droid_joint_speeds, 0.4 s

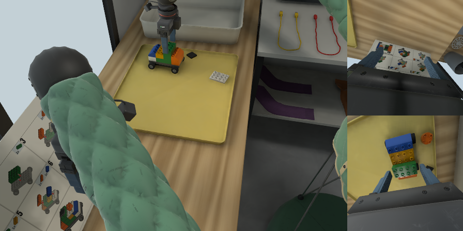R joints 124 54 -125 102 -72 80 48, 774 -363 105, 0 0 -100, -12 -99 0, 75. L joints 119 51 -99 96 109 -101 45, 774 321 289, 0 0 -100, 0 100 0, 110. Torso joints 450. Camera 539 631 780, 15 -67 -73, -98 -20 -3

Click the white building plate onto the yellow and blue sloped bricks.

[0.09, 0.15, 0.07, 0.31, -0.03, 0.10, -0.66, 0.26, 0.00, 0.00, 0.00, 0.00, 0.00, 0.00, 0.00, 0.00, -0.001]
